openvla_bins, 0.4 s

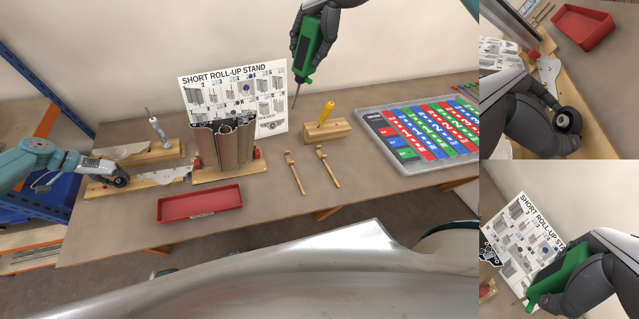R 145 -226 382, -1 54 84, -53 -71 46, 36, tips 15 20 124, 23 71 125, 7 71 125. L -437 77 639, 3 53 85, -97 22 -10, 25, tips 16 -19 124, 14 -73 125, 6 -46 62. Base. Camera 623, 0 -55 -84

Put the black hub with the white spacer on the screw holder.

128 128 128 128 128 128 55 128 128 128 128 128 128 128 128 128 128 128 128 128 128 128 82 128 134 128 128 122 128 128 128 129 128 128 128
